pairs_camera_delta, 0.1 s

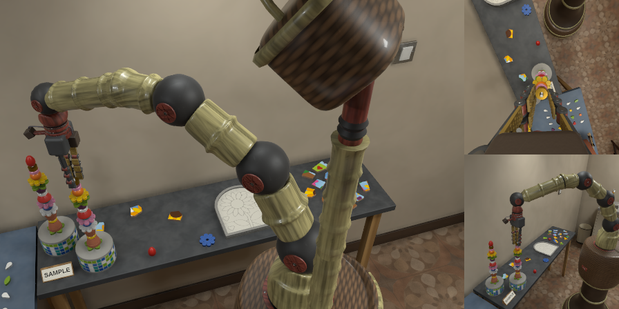R -466 69 1368, 1 77 64, 0 64 -77, 26. Base. Camera 2047, -1 -77 -64

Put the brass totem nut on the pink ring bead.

position x=+2 y=+2 z=+0 rotation rx=+0.3 ry=+8.4 rz=+6.8 grip=-10 | base forward=+0 left=+0 turn_left=+0.0
